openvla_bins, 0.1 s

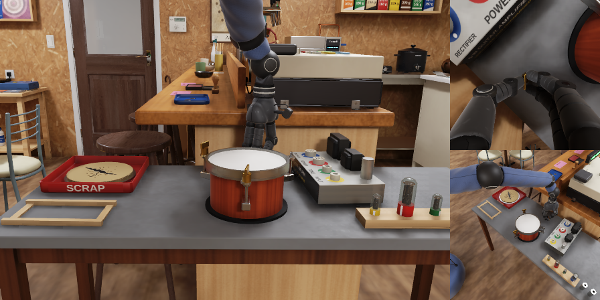R 103 26 1078, -1 96 28, -62 21 -75, 1, tips 0 -12 176, 15 11 178, -15 11 178. Base. Camera 369, 1 -96 -27

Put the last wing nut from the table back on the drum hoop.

128 111 123 128 128 128 1 128 128 128 128 128 128 128 128 128 128 128 128
